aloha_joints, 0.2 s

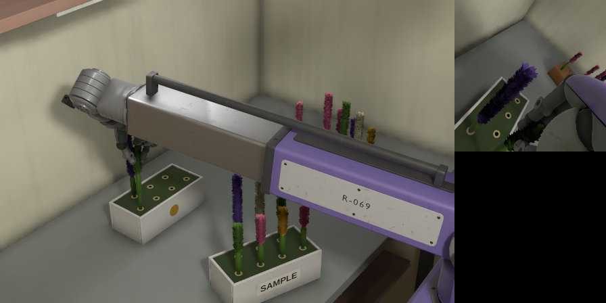R joints -8 95 250 -37 -99 93, 785 -7 205, 0 0 -100, 0 -100 0, 9, tips 16 36 121, 23 61 122, 7 59 122, -8 28 64, -17 31 56. Torso joints 634. Camera -139 899 986, 52 -68 -52, -80 -59 -2
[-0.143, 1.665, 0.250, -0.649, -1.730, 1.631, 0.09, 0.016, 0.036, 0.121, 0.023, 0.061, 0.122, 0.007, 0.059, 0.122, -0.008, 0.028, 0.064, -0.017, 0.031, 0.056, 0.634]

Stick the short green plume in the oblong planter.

[-0.143, 1.654, 0.250, -0.648, -1.721, 1.637, 0.00, 0.018, 0.055, 0.113, 0.022, 0.050, 0.119, 0.006, 0.052, 0.119, -0.008, 0.028, 0.063, -0.017, 0.031, 0.057, 0.634]
